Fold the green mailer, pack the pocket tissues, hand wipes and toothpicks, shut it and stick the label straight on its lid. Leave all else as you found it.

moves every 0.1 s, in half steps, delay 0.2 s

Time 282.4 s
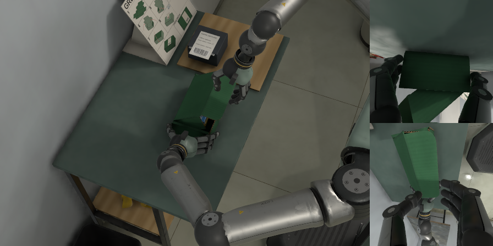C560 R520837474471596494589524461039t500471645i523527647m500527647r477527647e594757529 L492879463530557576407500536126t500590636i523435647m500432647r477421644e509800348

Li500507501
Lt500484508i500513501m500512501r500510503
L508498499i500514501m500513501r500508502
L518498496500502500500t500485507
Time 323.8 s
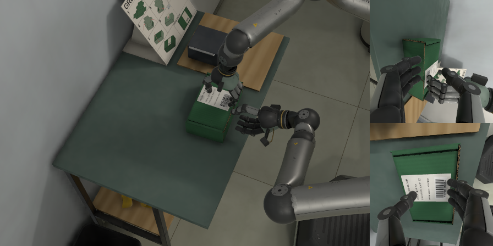C560 R516863491488599504593513465064t500460645i523541647m500542647r477544647e586772523 L529862465414540532462409514044t500532645i523470647m500470647r477470646e553810369

R544466572483510500500t500492500m500504500r500503500 L480470403t500511500i500489500m500489500r500489500
R543468576481510499500e559484571 L480472413t500508500e527482403
R544468575481510499500e563476563 L489484447e521498441
R545468570481510499500e564486557 L497494480e508504479
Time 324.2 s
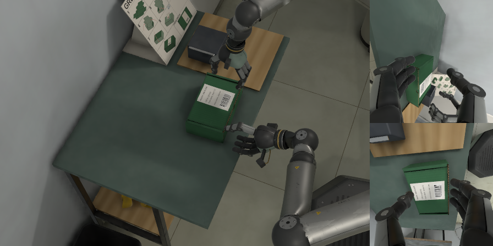C560 R523852503488599495591509459078t500452645i523547647m500548647r477547647e596767537 L524855444415541532462409514069t500544645i523457647m500457647r477457646e555802346

R544468572481510499500 L501498498e500504497
R541470570483508500500 Le500506500
R526480542490504500500
hold
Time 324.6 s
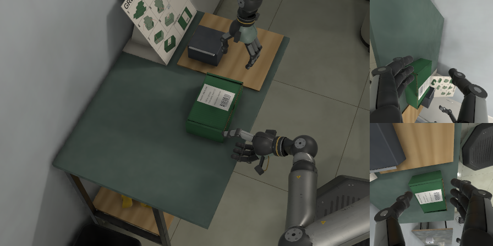C560 R532845519488598482587502451080t500451645i523548647m500548647r477548647e610763552 L523853439415541532462409514074t500547645i523455647m500455647r477455646e558801338

hold
hold
hold
hold
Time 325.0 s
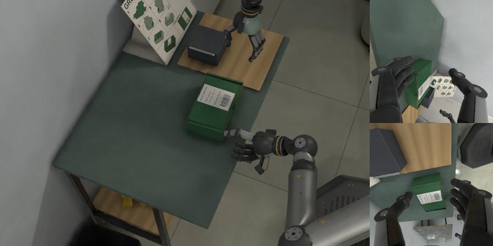C560 R534844522488597479587501450080t500451645i523548647m500548647r477548647e615764556 L523853439414541532462409514074t500547645i523455647m500455647r477455646e558801338

hold
R503498500 L506500499
hold
L504500498
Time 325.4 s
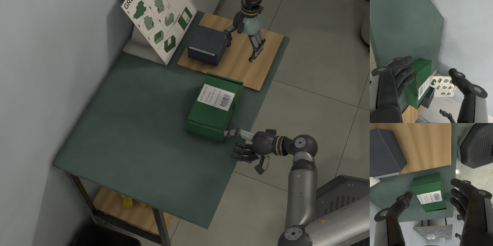C560 R534844522488597480587501450080t500451645i523548647m500548647r477548647e615764556 L523853440414541532462409514074t500547645i523455647m500455647r477455646e558801338

hold
hold
hold
hold
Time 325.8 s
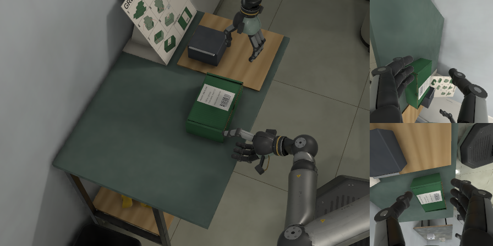C560 R534844522488597480587501450080t500451645i523548647m500548647r477548647e615764556 L523853439414541532462409514074t500547645i523455647m500455647r477455646e558800339

hold
hold
hold
hold
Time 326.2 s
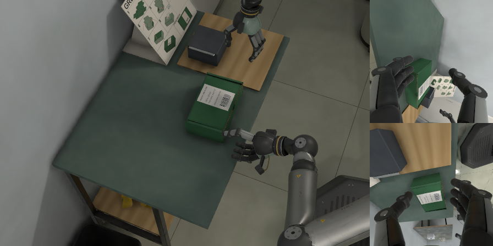C560 R534844522488597480587501450080t500451645i523548647m500548647r477548647e615764556 L523853439414541532462409514074t500547645i523455647m500455647r477455646e558800339

done
